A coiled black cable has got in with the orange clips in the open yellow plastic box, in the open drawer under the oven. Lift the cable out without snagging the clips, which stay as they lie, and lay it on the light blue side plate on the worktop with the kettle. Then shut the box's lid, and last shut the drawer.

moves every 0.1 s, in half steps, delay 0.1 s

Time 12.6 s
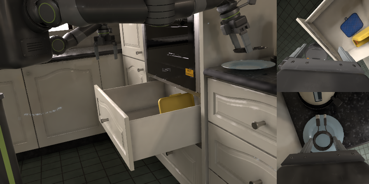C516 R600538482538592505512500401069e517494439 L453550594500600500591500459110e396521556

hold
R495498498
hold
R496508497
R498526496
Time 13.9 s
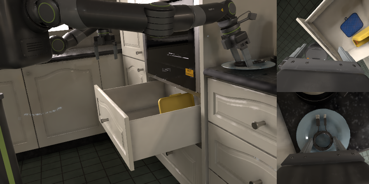C516 R600553482538592505512500401069e516503440 L453550594500600500591500459110e396521556

hold
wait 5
R494498497500500500510
hold
R496498497
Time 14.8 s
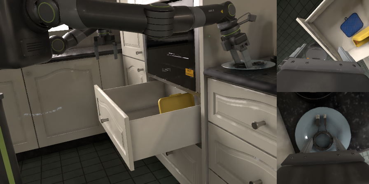C516 R600553482538592505512500401069e516503439 L453550594500600500591500459110e396521556

hold
hold
hold
R496486497
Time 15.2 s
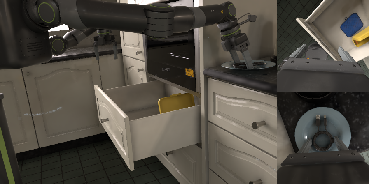C516 R600553482538592505512500401079e516503440 L453550594500600500591500459110e396521556

R496468497
R495452498
R495442498
R496442497
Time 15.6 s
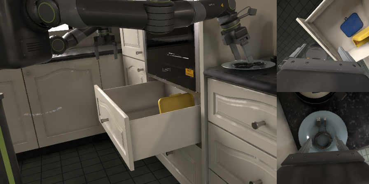C516 R600544482538592504512500401079e517498439 L453550594500600500591500459110e396521556

R496454497
R495472498
R495488498
hold
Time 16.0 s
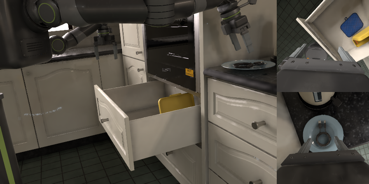C516 R600538482538592505512500401079e517494439 L453550594500600500591500459110e396521556

hold
R473502485497500506500
R448508472493498513500
R423512460490494519500
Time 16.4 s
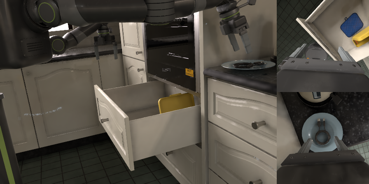C516 R595539479533594502513498401079e516491435 L453550594500600500591500459110e396521556

R405516456488492525500
R396522464487494530500
R391526476485494531500
R392530496486492528500
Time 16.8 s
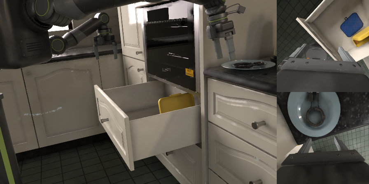C516 R574545472514599494519491402079e513473428 L453550594500600500591500459110e396521556

R397532516489492522500
R411536538498494505500
R427536554505494488500
R441534567506494483500
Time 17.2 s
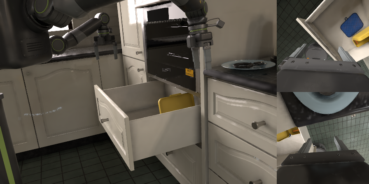C516 R556554481510599491525489404079e512474428 L453550594500600500591500459110e396521556

R453534581509494484500
R462534588507494484500
R463534589506496485500
R462534592506496485500
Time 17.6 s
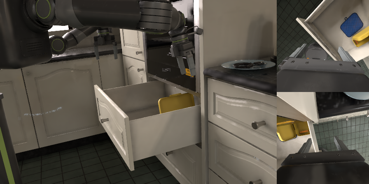C516 R547562500522598496527490404079e512509432 L453550594500600500591500459110e396521556

R462532592506496485500
R463532589506496485500
R464534588506494485500
R467536589506494483500
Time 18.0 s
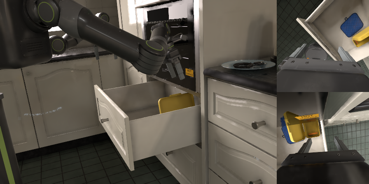C516 R539569521532595501530491405079e504537451 L453550594500600500591500459110e396521556

R470538587506496483497
R475542587507496487500
R482548588507496492492
R490554585509496495500
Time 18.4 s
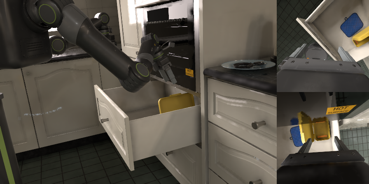C516 R534579541541591507532493405074e490553471 L453550594500600500591500459110e396521556

R495556583508496498493
R501558577508496498500
R505556571509498500497
R505542554507498501500
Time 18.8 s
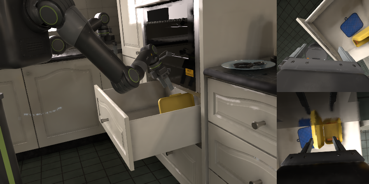C516 R534592559541590513534498406064e482556486 L453550594500600500591500459110e396521556

R503526535
R502512515504498498500
R501502502
hold
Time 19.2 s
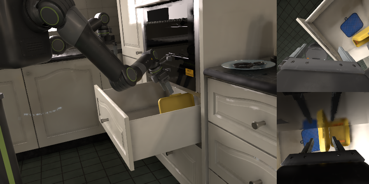C516 R535596564541590515535500406064e481556490 L453550594500600500591500459110e396521556

R499498498
R499502498
R499520498
R499542498
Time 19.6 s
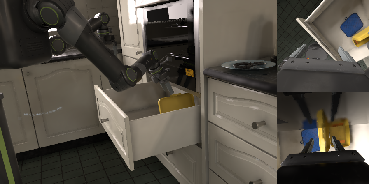C516 R535598564541590515535500406064e480556489 L453550594500600500591500459110e396521556

R501560497
R502566492
R509548475
R513524458
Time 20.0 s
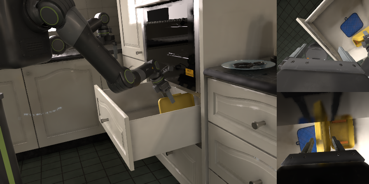C516 R536610563541590515535500406064e478557490 L453550594500600500591500459110e396521556

R519508448
R519502444
R515496453
R512496464
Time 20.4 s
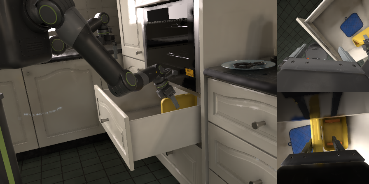C516 R541613550541590516535500406064e481559478 L453550594500600500591500459110e396521556

R510498472
R505498477500500500540
R503496485500500500540
R502496495500500500540
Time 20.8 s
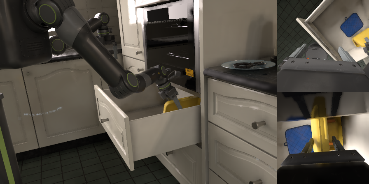C516 R543613546541590516535500406064e483559474 L453550594500600500591500459110e396521556

R497498499500500500540
R496498500500500500540
R497498499500500500533
hold
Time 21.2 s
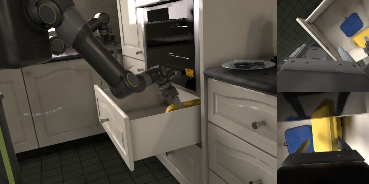C516 R542613546541590516535500406104e483559474 L453550594500600500591500459110e396521556

hold
hold
R497496499
R498498496499500498500
R503508485494500497500
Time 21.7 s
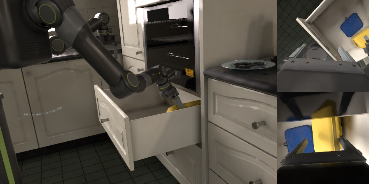C516 R542613546541590516535500406110e483559474 L453550594500600500591500459110e396521556

R508518473486500496500
R510526472483500494500
R507528476484500493500
R505520477490500494500
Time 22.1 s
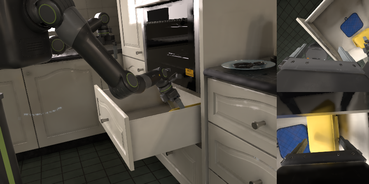C516 R545618540544589506535489407110e481559475 L453550594500600500591500459110e396521556

R507512476495500498500
R508506473497500499500
R505504477502500499500
R500512496514500504500
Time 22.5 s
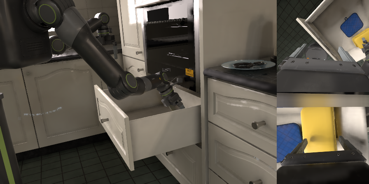C516 R546621535546589503535485407110e481560472 L453550594500600500591500459110e396521556

R494520515524500510500
R491520516524500510500
R491516512517500506500
R493512508511500503500
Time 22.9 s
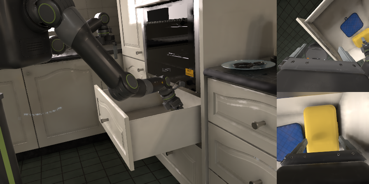C516 R546625537540590516535501406110e482560469 L453550594500600500591500459110e396521556

R496510505505500502500
R496506502
hold
hold
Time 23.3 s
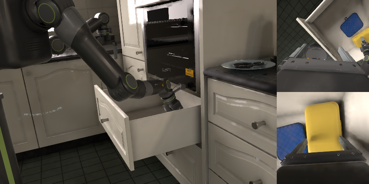C516 R545627538540590519535504406110e482560470 L453549594500600500591500459110e396521556

R496476502
R491446500503498501470
R479418495503496505500
R466404492502496512460
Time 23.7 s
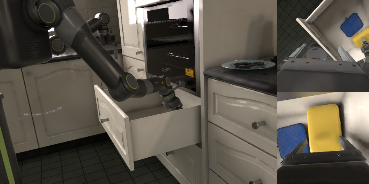C516 R544620539539590520536505407110e483559465 L453550595500600500591500459110e396521556

R459398493503494514460
R454400491503492514460
R447402491503492514460
R439408488502492517460
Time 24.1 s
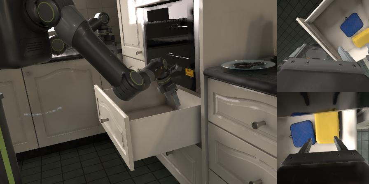C516 R535598537529593524540512409062e490553456 L453550594500600500591500459110e396521556

R423422485502492517460
R407442481502492517460
R394466478503492519500
R389484477503492519500
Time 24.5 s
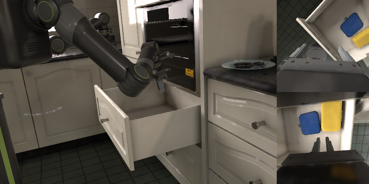C516 R517583534516595528543519412004e492550448 L453550594500600500591500459110e396521556

R387494478502492517500
R387498478502494515500
R386500476502494515500
R386500476504492516500
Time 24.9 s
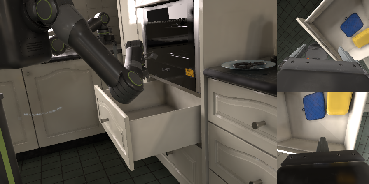C516 R493582529503595531545526415000e482557444 L453550594500600500591500459110e396521556

R386502476504492516500
R389508477502492517500
R404526480501494513500
R423546481
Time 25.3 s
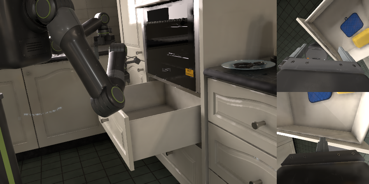C516 R469583524490594533547534418000e461567442 L453550594500600500591500459110e396521556

R443562484501498502500
R460570486
R475564488
R483546494
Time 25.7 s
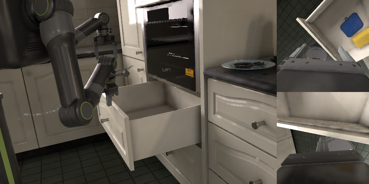C516 R458598521488594533547535419000e438571438 L453550594500600500591500459110e396521556

R491524496
R495506498
hold
hold
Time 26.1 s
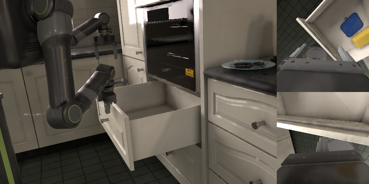C516 R456602520488594533547535419000e434571437 L453550594500600500591500459110e396521556

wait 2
R500498500
hold
R500500500
hold
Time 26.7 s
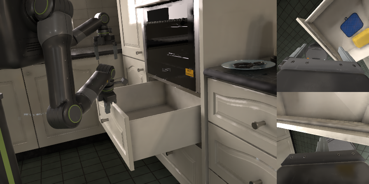C516 R457602520488594533547535419000e435571437 L453550594500600500591500459110e396521556

hold
hold
R515496506501504497500
R532496512502506492500
R539498517503506489500
